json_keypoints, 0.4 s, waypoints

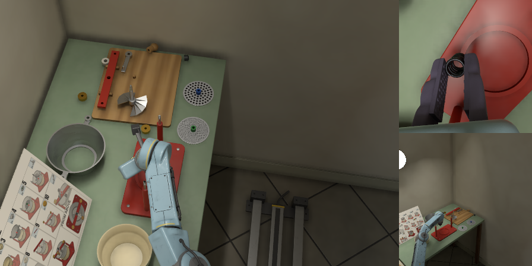R 545 -619 107, 35 -35 -87, -71 -71 0, 18. Base. Camera 318 143 1473, 4 -55 -84, -99 -14 4
{"arm": {"points": [503.3, -576.6, 211.5, 558.4, -605.0, 107.0, 531.4, -632.0, 107.1]}, "base": [0.0, 0.0, 0.000]}

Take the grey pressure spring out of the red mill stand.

{"arm": {"points": [558.3, -527.4, 238.4, 607.1, -562.4, 134.0, 592.9, -576.5, 134.1]}}
